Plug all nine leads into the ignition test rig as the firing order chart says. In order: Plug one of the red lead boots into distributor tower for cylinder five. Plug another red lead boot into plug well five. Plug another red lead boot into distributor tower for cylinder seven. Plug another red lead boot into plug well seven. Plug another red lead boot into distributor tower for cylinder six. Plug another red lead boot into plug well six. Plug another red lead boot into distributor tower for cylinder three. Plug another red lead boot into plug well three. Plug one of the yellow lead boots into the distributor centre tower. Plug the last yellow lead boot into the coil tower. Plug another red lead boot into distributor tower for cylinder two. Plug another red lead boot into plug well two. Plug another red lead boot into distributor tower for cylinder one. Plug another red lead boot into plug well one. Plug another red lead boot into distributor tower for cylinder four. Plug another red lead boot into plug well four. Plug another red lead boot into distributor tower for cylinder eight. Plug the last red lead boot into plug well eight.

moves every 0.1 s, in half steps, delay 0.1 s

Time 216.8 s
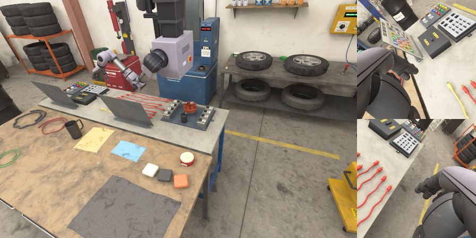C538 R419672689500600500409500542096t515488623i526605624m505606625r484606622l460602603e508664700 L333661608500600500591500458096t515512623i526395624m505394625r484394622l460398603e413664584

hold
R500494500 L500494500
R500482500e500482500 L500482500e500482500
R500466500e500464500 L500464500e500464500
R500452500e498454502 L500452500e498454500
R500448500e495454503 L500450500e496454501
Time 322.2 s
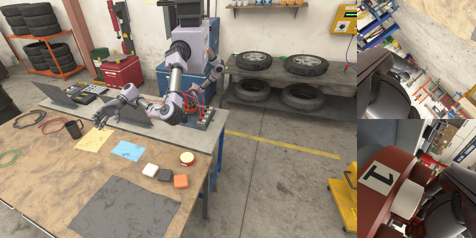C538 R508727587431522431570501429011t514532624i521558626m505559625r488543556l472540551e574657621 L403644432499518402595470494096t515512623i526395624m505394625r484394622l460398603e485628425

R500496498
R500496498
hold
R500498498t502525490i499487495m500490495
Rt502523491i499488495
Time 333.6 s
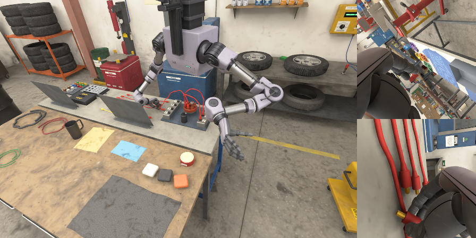C538 R436748617568573491515497599011t515533624i522559625m505560625r489540560l473538554e445654628 L561644383585518451553470580096t515512623i526395624m505394625r484394622l460398603e608628451

R498484500r500501498l500501498
R500468502
R508450501498502498500r500501498l500501498
R524444500497504493500
R545448497494512485500
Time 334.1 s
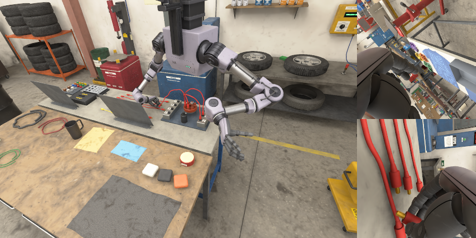C538 R437740617568573490516498599011t515533624i522559625m505560625r488542556l473539552e445648634 L561644383585518451553470580096t515512623i526395624m505394625r484394622l460398603e608628451

R561458495491518478500r500501500l500501499
R568468494489518478500
R563478496489518480500
R549486497493514483500
R535490499494510487500
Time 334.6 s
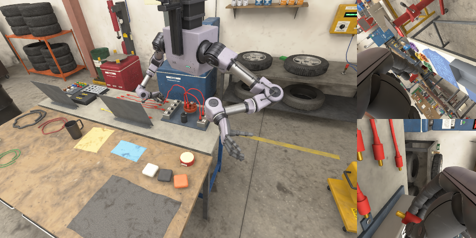C538 R453731615576560475530502595011t515533624i522559625m505560625r488543556l472540551e448642640 L562644383585518451553470580096t515512623i526395624m505394625r484394622l460398603e608628451

R520494499497506491500
hold
R500500498
hold
B501499500
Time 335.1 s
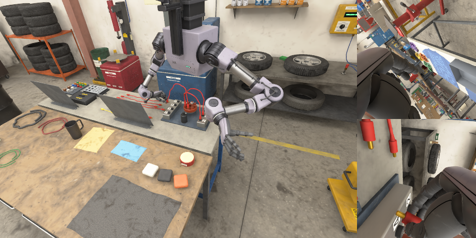C538 R457730615578555472533502594011t515533624i522559625m505560625r488543556l472540551e449642641 L561644383585518451553470580096t515512623i526395624m505394625r484394622l460398603e608628451

B507495500
B518486500
B532476500
B542469499
B546466499
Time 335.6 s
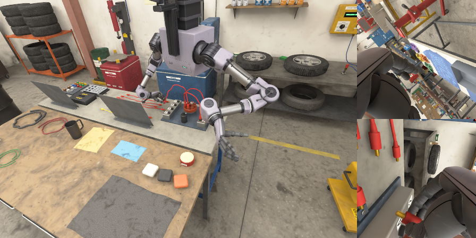C538 R446730613578555472533502594011t515533624i522559625m505560625r488543556l472540551e435642639 L550644382585518450553470579096t515512623i526395624m505394625r484394622l460398603e594628449

B544467500
B539471500
B529478500
B515489500
hold
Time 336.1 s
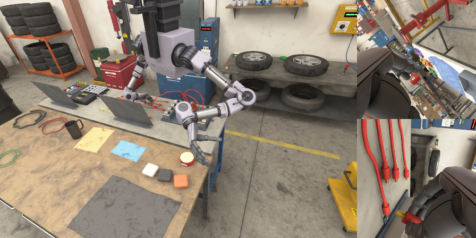C538 R421729609578555472533502594011t515533624i522559625m505560625r488543556l472540551e414642636 L525644378585518450553470579096t515512623i526395624m505394625r484394622l460398603e572628446

hold
hold
hold
hold
hold
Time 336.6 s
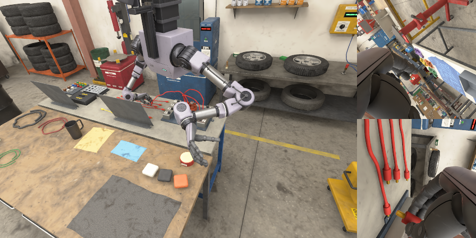C538 R421730609578555472533502594011t515533624i522559625m505560625r488543556l472540551e414642636 L526644378585518450553470579096t515512623i526395624m505394625r484394622l460398603e573628446

Rt505528488i499482492
hold
hold
hold
R502500500
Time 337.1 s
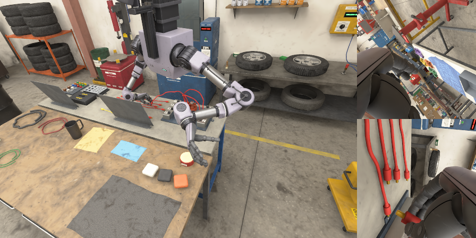C538 R421730609578555472533502594011t515533624i522559625m505560625r488543556l472540551e414642636 L526644378585518450553470579096t515512623i526395624m505394625r484394622l460398603e573628446

R516498500497506493500
R534496501494512487500
R554494504491518480500
R566492504489524478500
R572488505488526476500
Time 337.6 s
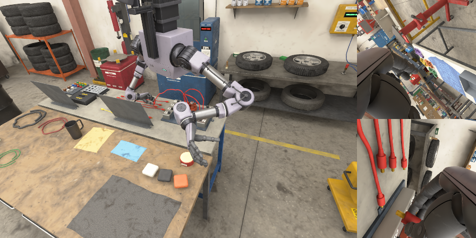C538 R431728609580544459545502589011t516533624i522559625m505560625r488543556l472540551e419642637 L526644378585518450553470579096t515512623i526395624m505394625r484394622l460398603e573628446

R574488503488526476500
R578486504486528474500
R579486502488528476500
R584488495488526476500
R592490484489524478500
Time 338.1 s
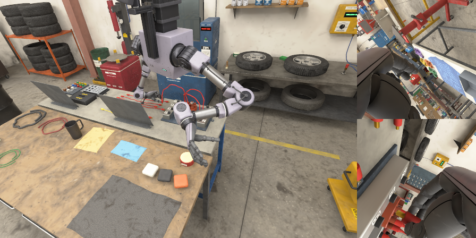C538 R452724609574520436565500576011t516533624i522559625m505560625r488543556l472540551e431642638 L526644378585518450553470579096t515512623i526395624m505394625r484394622l460398603e573628446

R586500465492516485500t503529488
R570510452497508493500
R552516451
R536516465
R517510482500500500500
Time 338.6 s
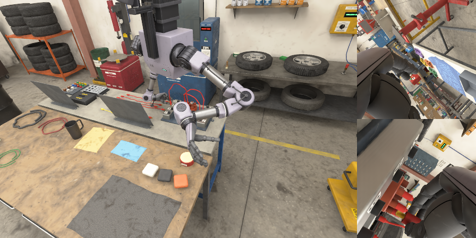C538 R469725598570513430571498570011t515533624i521559625m505559625r488543556l472540551e444646634 L526644378585518450553470579096t515512623i526395624m505394625r484394622l460398603e573628446

R505504493
hold
hold
R500506502498500502500
R501512504495500505500
R502516502
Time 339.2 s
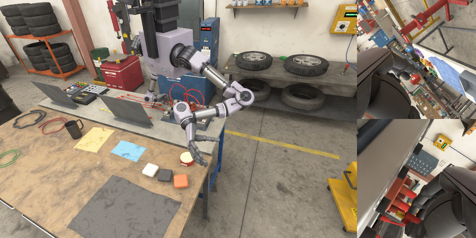C538 R469727597570512429571499570011t515533624i521559625m505559625r488543556l472540551e445647633 L526644378585518450553470579096t515512623i526395624m505394625r484394622l460398603e573628446

R500516500
R500516500
R500516500
hold
hold
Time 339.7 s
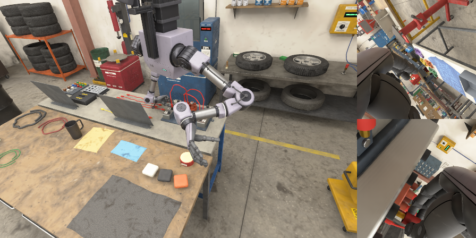C538 R469731598569512429571501570011t515533624i521558625m505559625r488543556l472540551e444650630 L526644378585518450553470579096t515512623i526395624m505394625r484394622l460398603e573628446

R500502500
hold
hold
R498506498
R497510495
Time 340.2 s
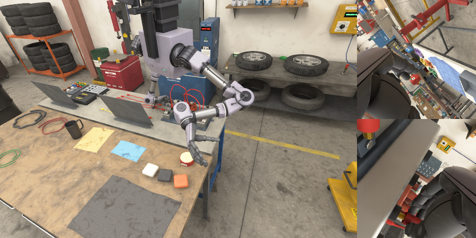C538 R469731598570513429571501570011t514532624i521558625m505559625r488543556l472540551e444650630 L526644378585518450553470579096t515512623i526395624m505394625r484394622l460398603e573628446

R495512495
R495512495
R493514493
R493514491
R491516491
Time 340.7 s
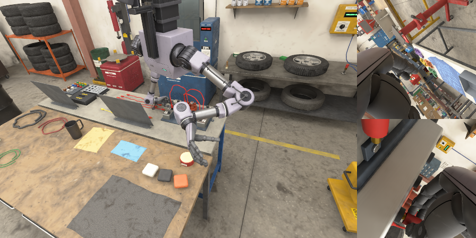C538 R469733598570512429571500570011t514533624i521559625m505559625r488543556l472540551e443652628 L526644378585518450553470579096t515512623i526395624m505394625r484394622l460398603e573628446

R491516491t505530487i499484494m500486493
R491512491
R491508491
R497502495
R502496500
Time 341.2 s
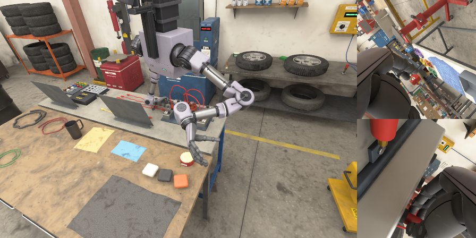C538 R469734597570512430571500570011t514534624i522560625m505560625r488543556l472540551e443652628 L526644378585518450553470579096t515512623i526395624m505394625r484394622l460398603e573628446

R504494501
hold
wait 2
R500500500500500500500
hold
hold
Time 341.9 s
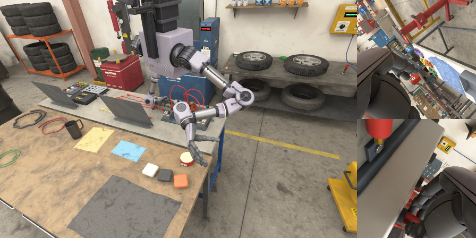C538 R469733597570513429571501570011t515533624i522559625m505560625r488543556l472540551e444652629 L526644378585518450553470579096t515512623i526395624m505394625r484394622l460398603e573628446

Rt502530486m500486493
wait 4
Rt501522492i499488496m500490496
Rt500507498i500497499m500497499
Rt500499500i500501500m500501500
hold
Ri500501500
Rt500500499m500501500
Rt500497500i500503500m500503500
Rt500493500i501508500m500508500r500499503l500499503
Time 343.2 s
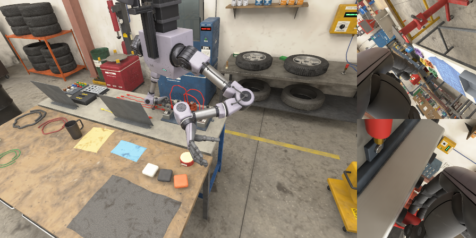C538 R469733597570513429571501570018t515530624i522562626m505563625r488543556l472540551e444651629 L526644378585518450553470579096t515512623i526395624m505394625r484394622l460398603e573628446

Rt500493500i501508500r500498506l500499504
Rt500496500m500504500r500497507l500499505
Rr500499505l500499505
Rr500499504l500499504
R497498504l500499503
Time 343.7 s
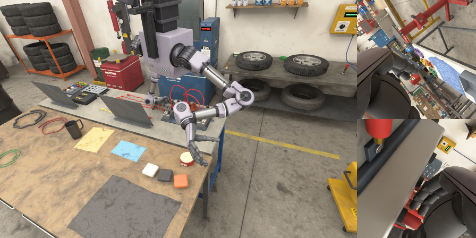C538 R469733597570513429571501570031t515524624i523570626m505569625r489540564l473538558e444651629 L526644378585518450553470579096t515512623i526395624m505394625r484394622l460398603e573628446

R486488514i500499500
R471478530
R453476545502502498500
R442480550507508497500
R442484536515516494500
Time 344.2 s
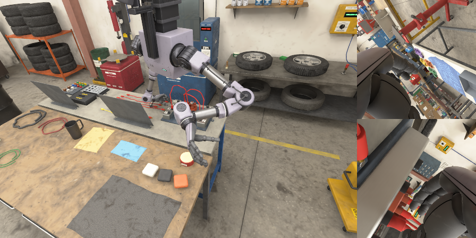C538 R460729605568514428573499569031t515524624i522569626m505569625r489540566l473537559e437647633 L526644378585518450553470579096t515512623i526395624m505394625r484394622l460398603e573628446

R453488519522522491500
R458490508524526488500
R458492508524528488500
R459492506524528489500
R461492504524528489500
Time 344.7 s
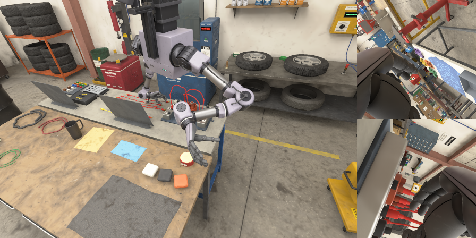C538 R448726608553524419585479549031t515524624i522569626m505569625r489540566l473537559e432646635 L526644378585518450553470579096t515512623i526395624m505394625r484394622l460398603e573628446

R461494504524528488500
R461496504524528488500
R461496502524528488500
R461496502522528487500
R461498502522528487500
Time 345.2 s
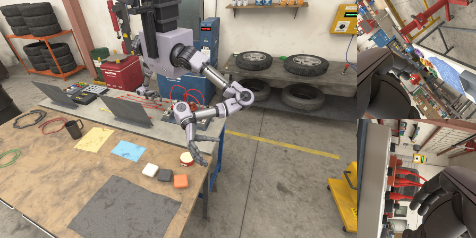C538 R437726609535538414590461520031t515524624i522569626m505569625r489540566l473537559e429645636 L526644378585518450553470579096t515512623i526395624m505394625r484394622l460398603e573628446

R461498502522528489500
R461498504522528487500
R459500504522528487500
R457502504522528487500
R457502504522528487500
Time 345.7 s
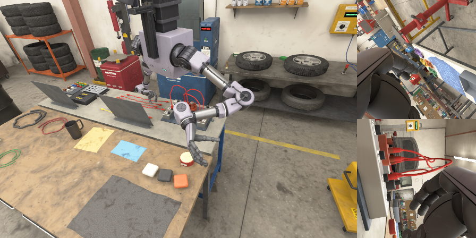C538 R425726610519552417586450488031t515524624i522569626m505569625r489540566l473537559e428644637 L526644378585518450553470579096t515512623i526395624m505394625r484394622l460398603e573628446

R459502506522528487500
R457502506522530485500
R457504506522528485500
R455504505522528485500
R456506507520528487500
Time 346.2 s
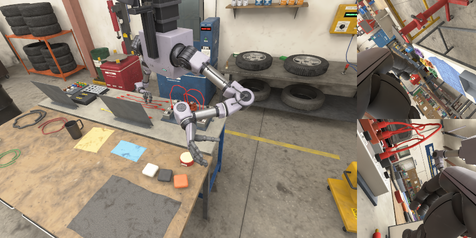C538 R414728612507567426571444457031t515524624i522569626m505569625r489540566l473537559e426642638 L526644378585518450553470579096t515512623i526395624m505394625r484394622l460398603e573628446

R456506507520530487500
R452508507520530487500
R452508507521528485500
R452508509521528485500
R452508509521530485500
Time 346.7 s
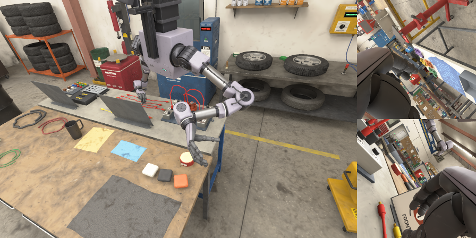C538 R401730615500579438550447432031t515524624i522569626m505569625r489540566l473537559e425641639 L526644378585518450553470579096t515512623i526395624m505394625r484394622l460398603e573628446

R452508511521530485500
R452508511521530485500
R452508511520528487500
R452510511521528485500
R450510511519530485500
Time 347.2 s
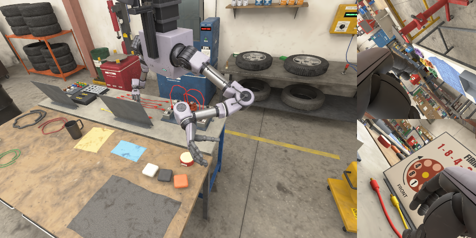C538 R388733618498589454522456413031t515524624i522569626m505569625r489540566l473537559e422638640 L526644378585518450553470579096t515512623i526395624m505394625r484394622l460398603e573628446

R452510509518530487500
R452510511518528487500
R456508509518524489500
R464506509514520490500
R475504506511516492500
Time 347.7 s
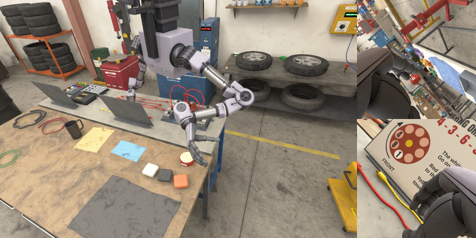C538 R377735621501595469496469405031t515524624i522569626m505569625r489540566l473537559e419636641 L526644378585518450553470579096t515512623i526395624m505394625r484394622l460398603e573628446

R487502504507510497500
hold
hold
hold
B500501500
B499508500
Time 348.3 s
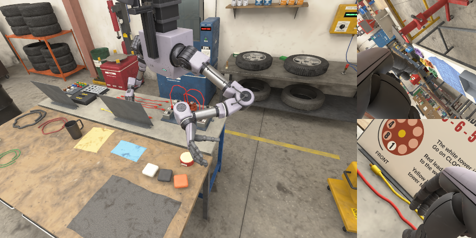C538 R375735622501596471491472405031t515524624i522569626m505569625r489540566l473537559e419635642 L526644378585518450553470579096t515512623i526395624m505394625r484394622l460398603e573628446

B496520500
B494533500
B491546500
B490554500
B489561500
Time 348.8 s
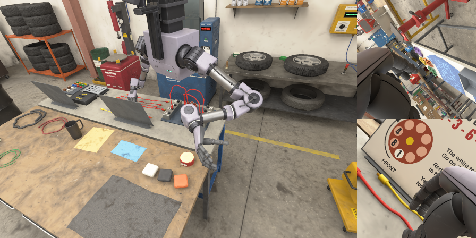C538 R387735613501596471491472405031t515524624i522569626m505569625r489540566l473537559e434635631 L538644370585518450553470579096t515512623i526395624m505394625r484394622l460398603e588628435

B489563500
R498500500 B488564499
B489561499
B490554500
B492544500
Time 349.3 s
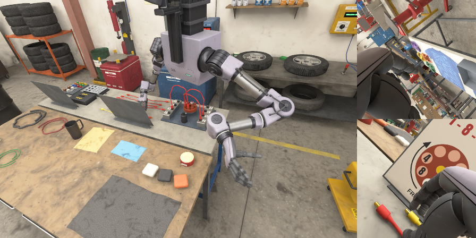C538 R416736594501596471491471405031t515524624i522569626m505569625r489540566l473537559e461635613 L565644350585518450553470579096t515512623i526395624m505394625r484394622l460398603e614628417

B494534500
B496520500
hold
hold
hold
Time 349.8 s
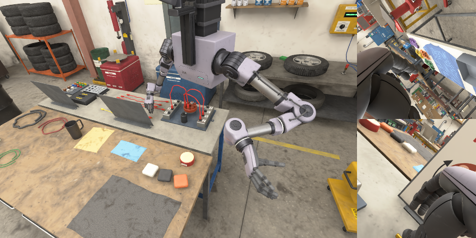C538 R426736587501596471491472405031t515524624i522569626m505569625r489540566l473537559e469635607 L576644343585518450553470579096t515512623i526395624m505394625r484394622l460398603e623628411

hold
hold
hold
R491502503503506496500
R481504503507512493500
